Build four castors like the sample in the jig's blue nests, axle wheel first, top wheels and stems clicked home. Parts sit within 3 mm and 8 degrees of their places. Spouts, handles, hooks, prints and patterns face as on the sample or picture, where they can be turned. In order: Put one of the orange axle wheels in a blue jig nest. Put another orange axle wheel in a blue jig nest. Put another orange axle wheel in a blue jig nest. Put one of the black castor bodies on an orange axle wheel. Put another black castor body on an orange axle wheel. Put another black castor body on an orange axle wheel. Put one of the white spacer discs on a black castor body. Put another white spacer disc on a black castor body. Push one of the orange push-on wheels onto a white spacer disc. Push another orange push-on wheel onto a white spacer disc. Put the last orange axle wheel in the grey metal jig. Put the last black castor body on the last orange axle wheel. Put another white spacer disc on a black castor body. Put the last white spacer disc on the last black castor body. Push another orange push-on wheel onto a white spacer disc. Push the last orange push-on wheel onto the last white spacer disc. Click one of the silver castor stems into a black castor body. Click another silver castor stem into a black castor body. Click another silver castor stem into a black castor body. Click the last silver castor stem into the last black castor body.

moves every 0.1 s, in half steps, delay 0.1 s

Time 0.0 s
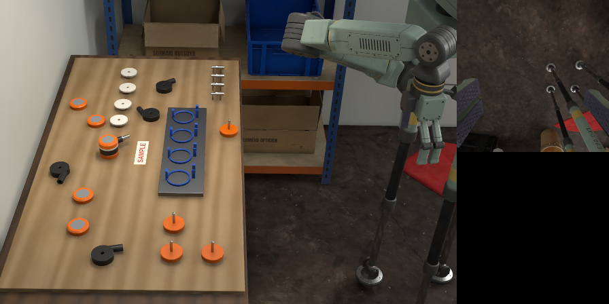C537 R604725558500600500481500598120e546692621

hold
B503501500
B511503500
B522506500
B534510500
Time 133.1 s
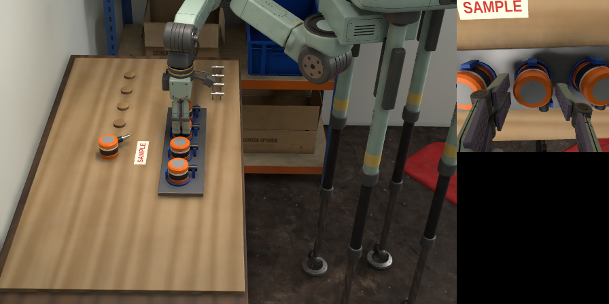C537 R472760628500600500503500600059e498704714

R511466532e529482527
R522466564500500500464
R533476592
R539492608500498500500
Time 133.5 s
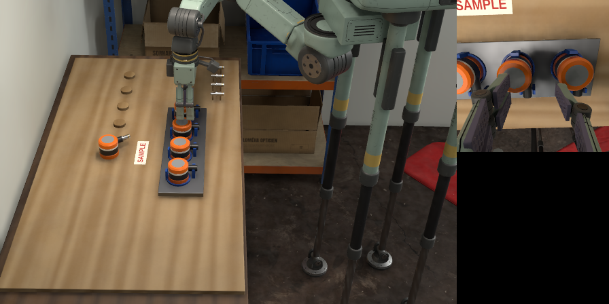C537 R475753637500600500503500600055e503701720

R541502613
R542502616
R543500618501498498500e619522575
R542500616e632502562
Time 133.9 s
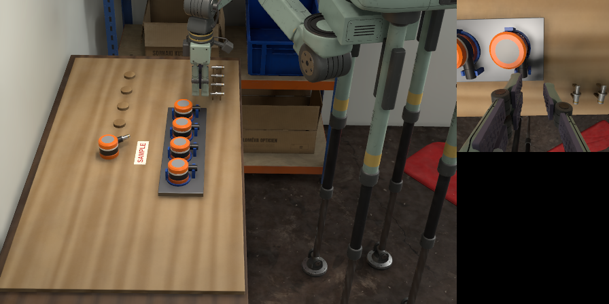C537 R484752661499600500502500600023e523707738

R544500617501498498500e639496547
R544500617e645496536
R544502617501498498500e635512525
R541506613e629500509
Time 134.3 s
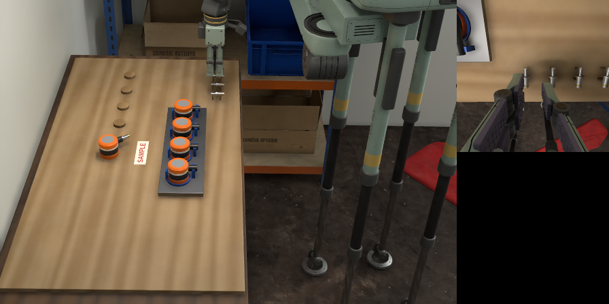C537 R493752686500600499501501600023e553708749

R536524600e612508503
R528538576e577524502
R513542542
R504536515
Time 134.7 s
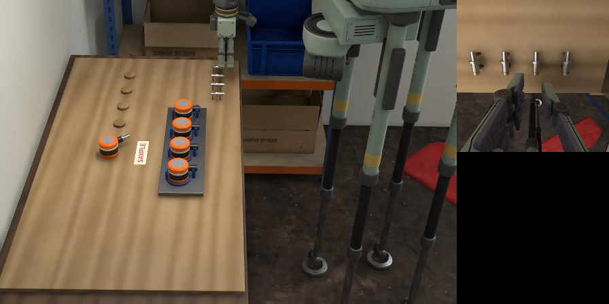C537 R500758705500600499500501600023e576712750

R501520503
R500506500
hold
hold
R497506496
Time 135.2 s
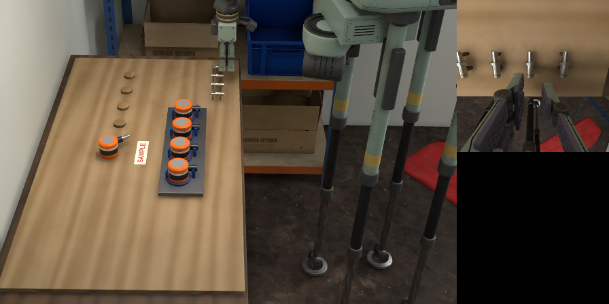C537 R501761706500600500500500600023e578715751

R495514493
R494526495
R497534496
R501528498
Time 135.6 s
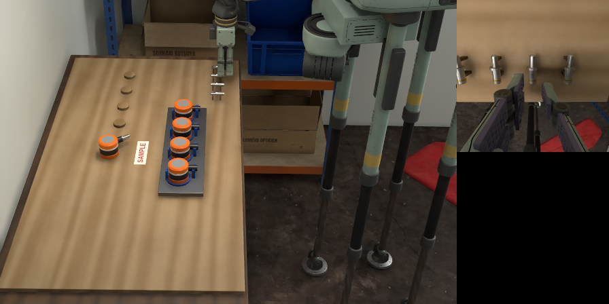C537 R500765705501600500500500600023e576716751

R500518500
hold
R500504500
hold
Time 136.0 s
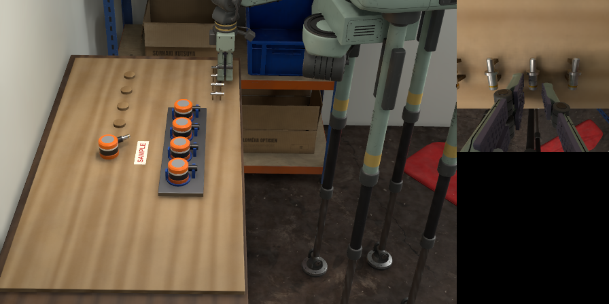C537 R500769705500600500500500600023e576718751

R500500500500498500477
hold
R500500500500500500500
R500500500
hold
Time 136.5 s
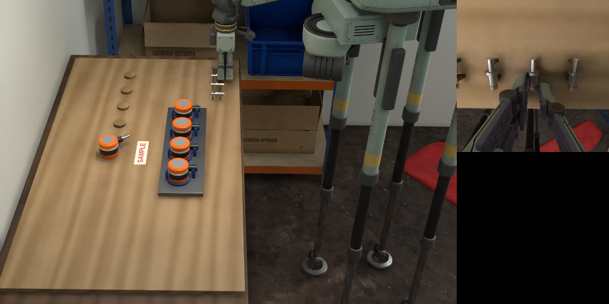C537 R500769705500600500500500600011e576718751

hold
hold
hold
hold
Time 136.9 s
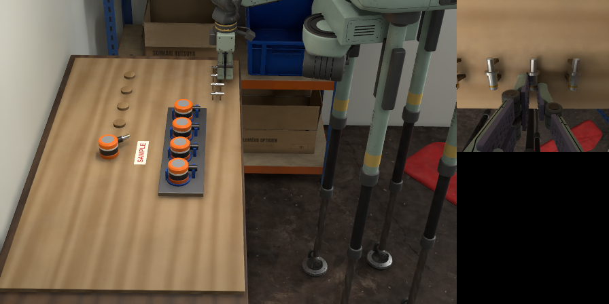C537 R500769705500600500500500600009e576718751

hold
R500486500
R500470496
R498454477
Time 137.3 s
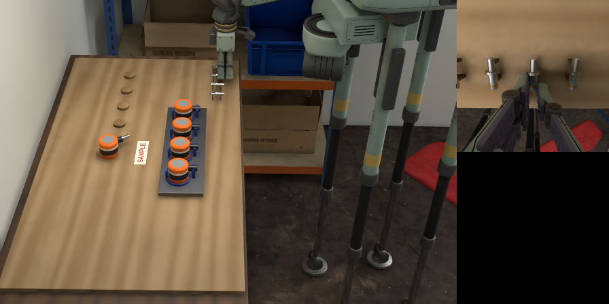C537 R500768705500600500500500600009e576718751

R495446451
R492462421e443454495
R491486400e425454490
R490500393e412458484
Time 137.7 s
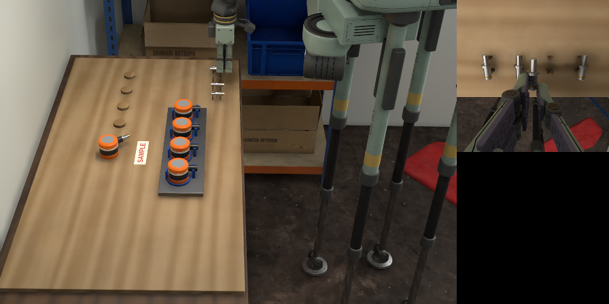C537 R499758695500600500500500600009e569710750

R491502394e408462478
R490500391e403460471
R490502391e390482469
R491512400e387506468
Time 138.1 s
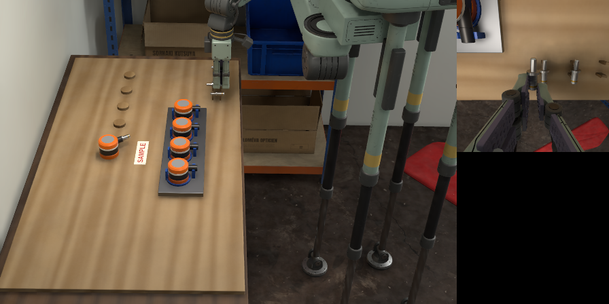C537 R497758672501600501500499600009e549700745

R493524414
R494530448
R498530477
R500518496
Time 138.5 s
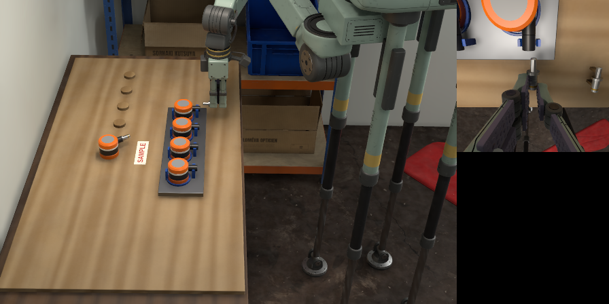C537 R495762655501600501500499600009e529700738

hold
hold
R495500502
R488502501
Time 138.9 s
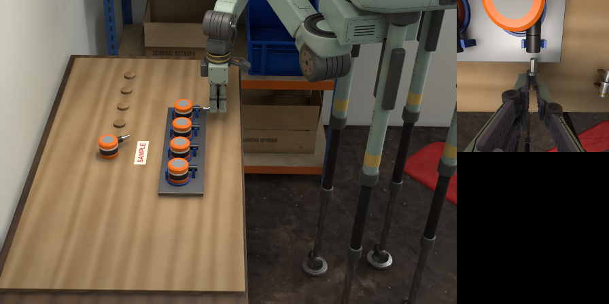C537 R495765654500600500500500600009e528701738

R487502500500498500500
R485500499
R484500501
R482500500
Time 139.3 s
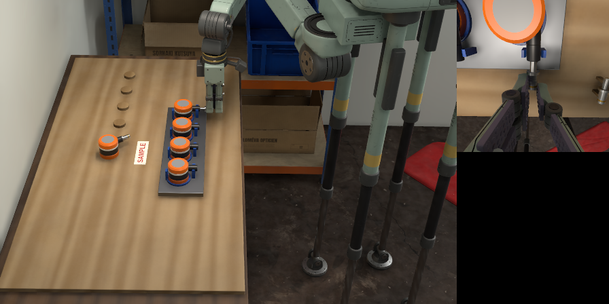C537 R492765654500600500499500600009e527701738

R485500499
R487500498
R491500500
R491500500499498502500
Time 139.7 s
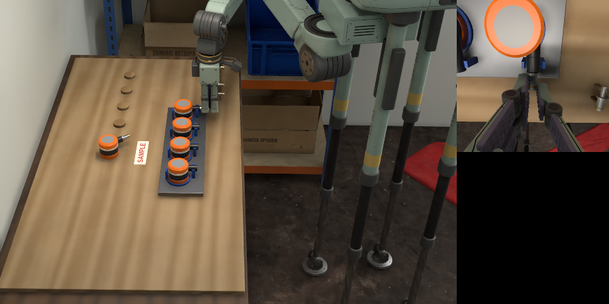C537 R489765654501600500499500600009e525702737

hold
hold
R496500498
R498500499501502503514
R500500500
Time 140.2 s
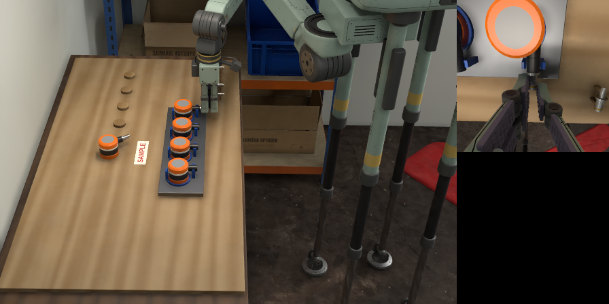C537 R489765654501600500498500600009e525702737

hold
hold
R500498500
R500488500
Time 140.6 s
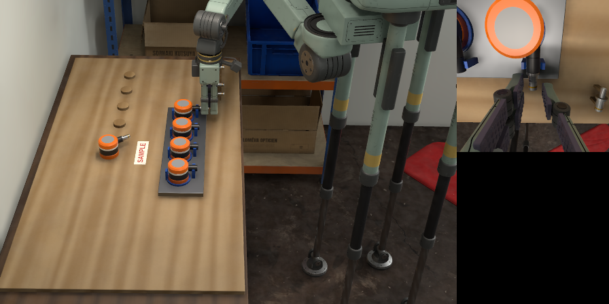C537 R489765654500600500498500600023e525702737

R502478505
R508472530
R514472558
R522482579
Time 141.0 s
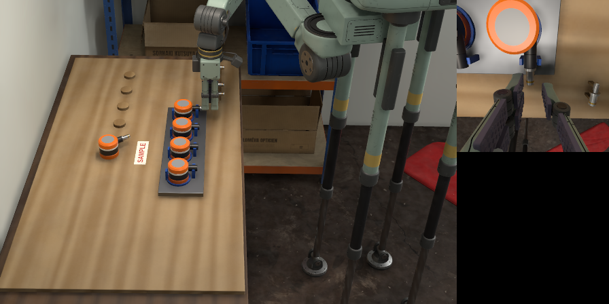C537 R489761657500600500498500600023e528701738

R525492592
R524500594500502500500e602530538
R524502594
R524504589
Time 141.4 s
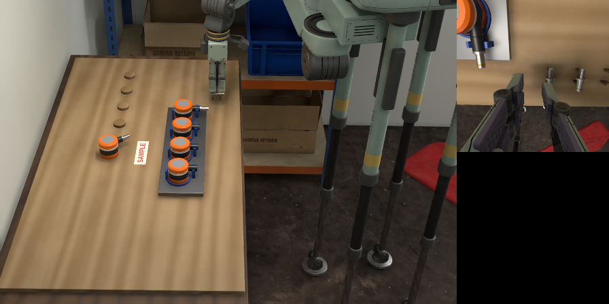C537 R494758675499600499499501600023e549707748

R522508579
R513514555
R507516528
R502512510
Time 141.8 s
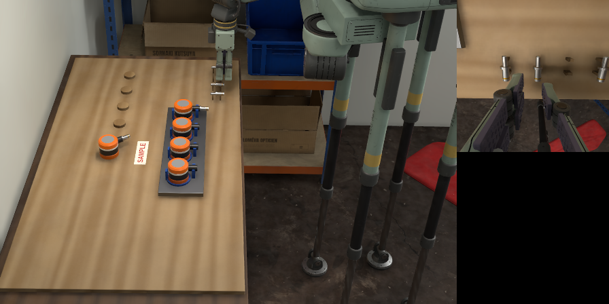C537 R499760691499600499499501600023e565715751

hold
R500500500
R500500500
R500502500
R501508498
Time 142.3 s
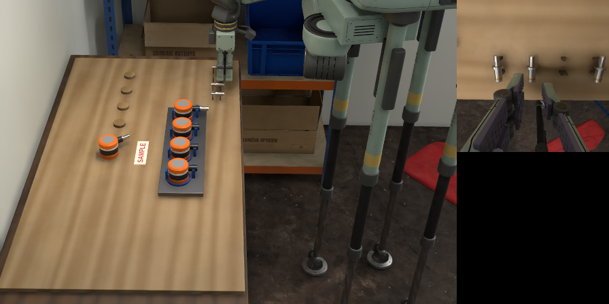C537 R499761693500600500499500600023e567716751

R502514496
R503526499
R503532499
R500528500
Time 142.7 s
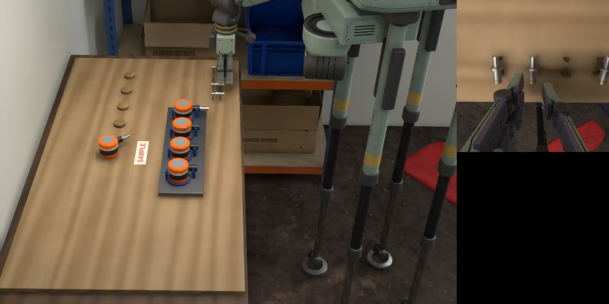C537 R499765692500600500499500600023e567717752

R500518500
hold
R500502500
hold
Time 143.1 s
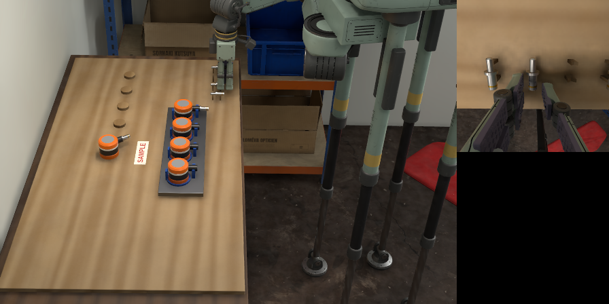C537 R500769692500600500499500600023e567720752

R500500500500500500477
hold
hold
hold
hold
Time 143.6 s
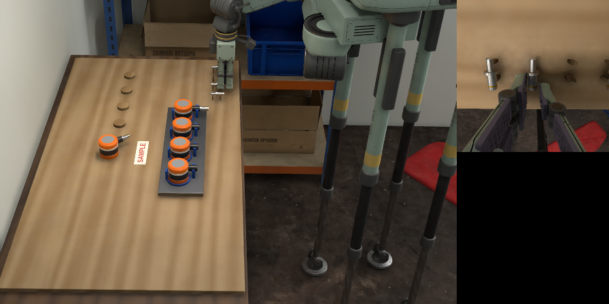C537 R500769692500600500499500600011e567720752

hold
hold
hold
hold
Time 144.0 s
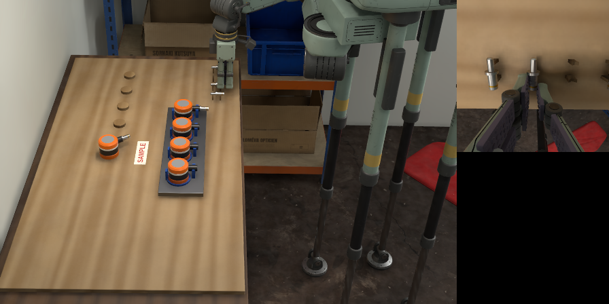C537 R500769692500600500499500600009e567720752

hold
R499488502
R499472497
R498454477e479462492
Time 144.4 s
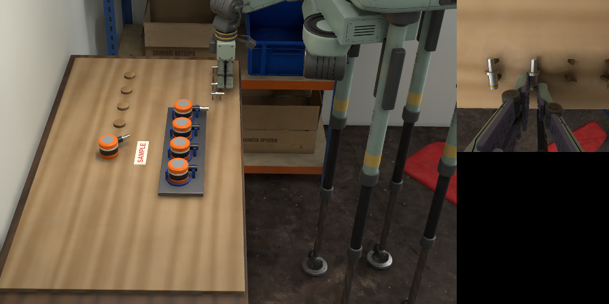C537 R500768692500600500499500600009e567719752

R496446454
R494462426
R494486406
R492500396
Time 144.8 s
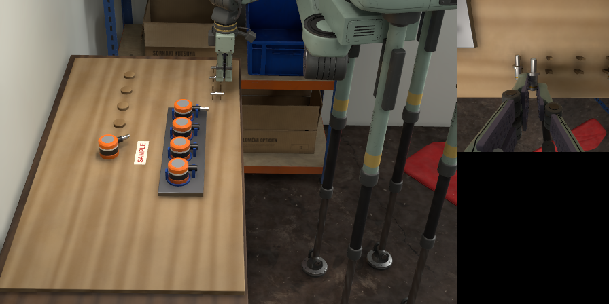C537 R499759683500600500500500600009e558710750

R491500394498500499500e399452460
R492500392
R492502396e392478448
R494502393e382498441
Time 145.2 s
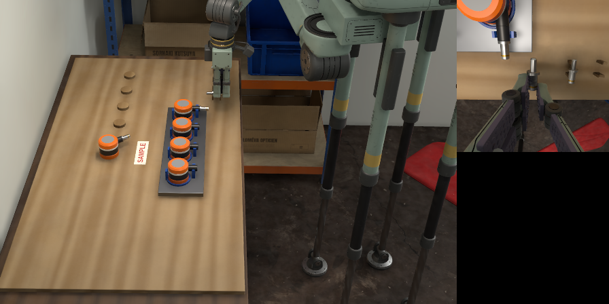C537 R497758661500600501499499600009e537700742

R492502396e384510433
R492512405e395520432
R493524417e416514435
R496530449
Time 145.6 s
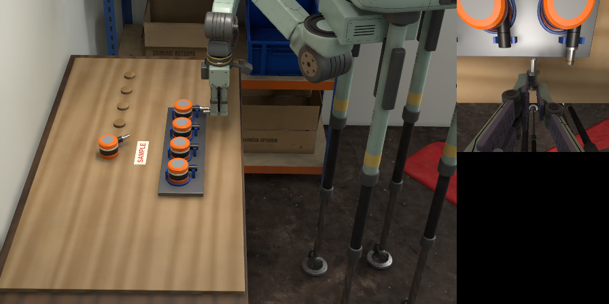C537 R495759639500600500499500600009e512701728

R499528479
R501518498
hold
hold
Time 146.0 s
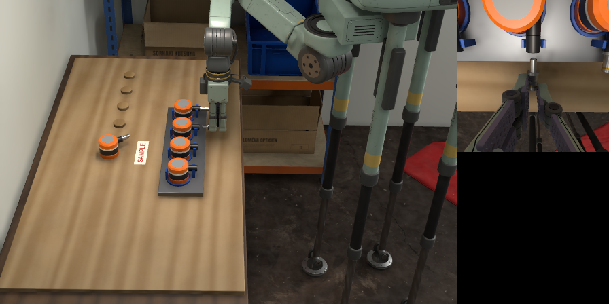C537 R495765632500600500499500600009e505702722

hold
R493500501
R488500501
R487500500
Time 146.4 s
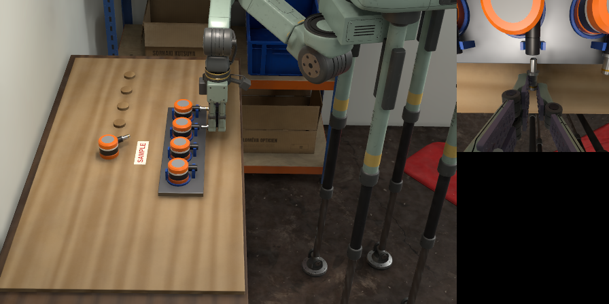C537 R494765632500600500499500600009e505703722

R487500500
R485500499500498500500
R482500500
R485500499
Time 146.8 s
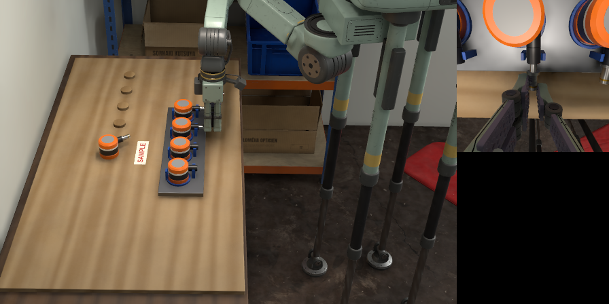C537 R491765632500600500498500600009e505703722

R489500499
R491500500
R493500501
R493500501
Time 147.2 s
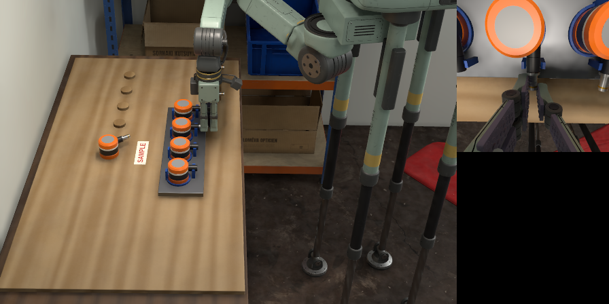C537 R489765632501600500498500600009e504704722

hold
R494500499
hold
hold
R497500501
R500500500499502502514
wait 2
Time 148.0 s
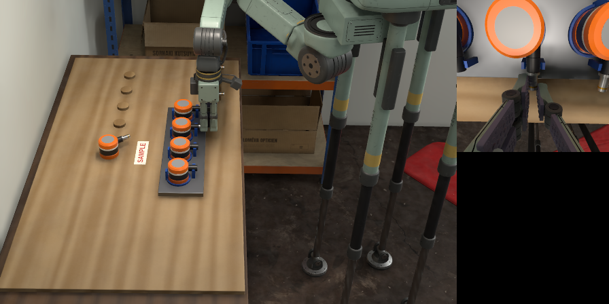C537 R489765632500600500498500600010e504704722

hold
hold
hold
R500498500
R501486503
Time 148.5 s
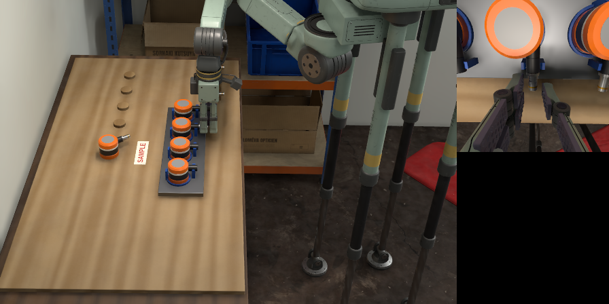C537 R489765632500600499499501600023e504704722

R504472511
R509470542
R514476576
R520486601
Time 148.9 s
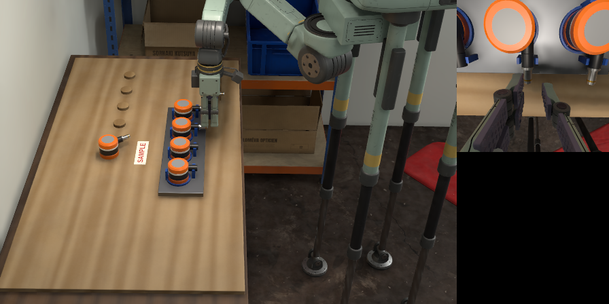C537 R490760636500600499499501600023e508703725

R523494609
R524500611
R525502610503502499500
R523504609e615530551
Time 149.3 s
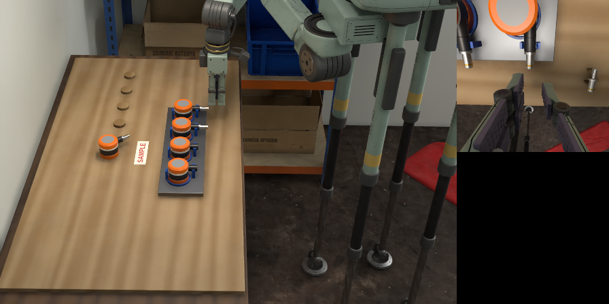C537 R494758658500600499499501600023e529710742

R520508596e619502535
R514514571e592494520
R509516537e547504509
R503512517e518506504
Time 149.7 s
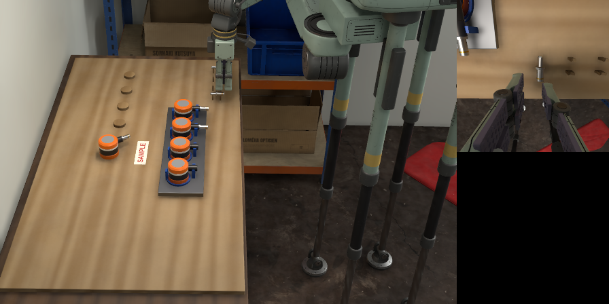C537 R499760678500600499500501600023e552714750

hold
hold
hold
R501508498
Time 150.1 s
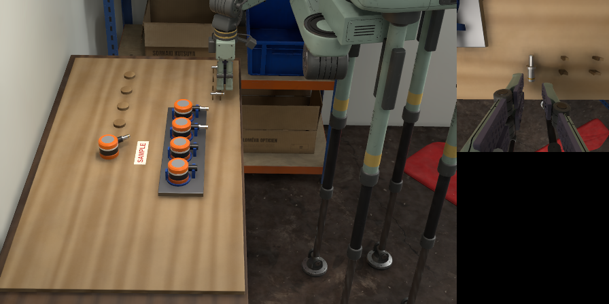C537 R499761680500600500500500600023e555714750

R502516496
R502526496
R501530498
R500528500
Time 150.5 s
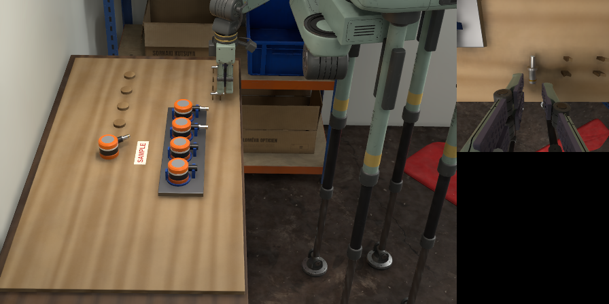C537 R500765680500600500500500600023e554716751

R500518500
R500508500
hold
hold
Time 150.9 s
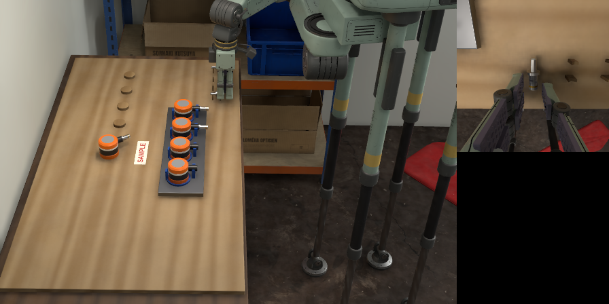C537 R500769680500600500500500600023e554718751

R500500500500500500477
hold
hold
hold
hold
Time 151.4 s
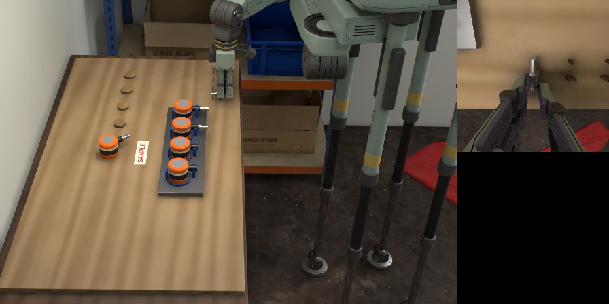C537 R500769680500600500500500600010e554718751

hold
hold
hold
hold
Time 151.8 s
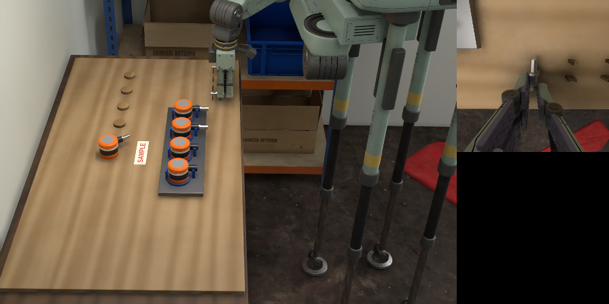C537 R500769680500600500500500600009e554718751

hold
R500488500
R499474497
R499454479
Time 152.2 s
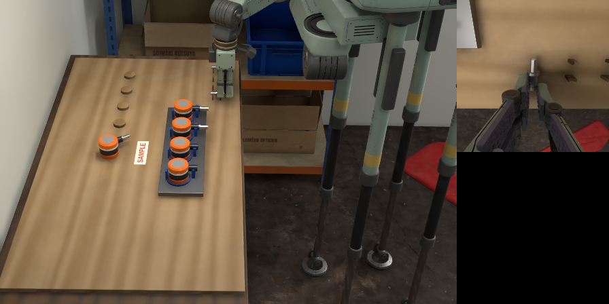C537 R500768680500600500500500600009e554718751

R499446457
R495462429
R493486408e411450464
R493498399e404450451
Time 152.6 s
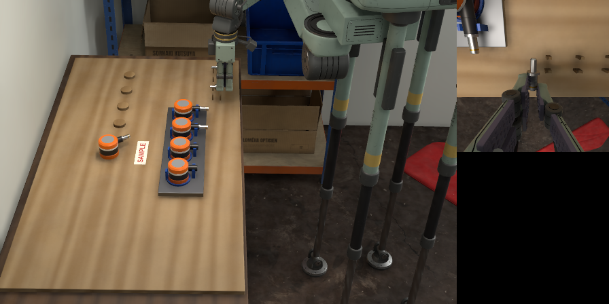C537 R499759671500600501500499600009e545710748

R493500395e401454443
R493500395e400464436
R493500395e390494429
R494500397e395500423
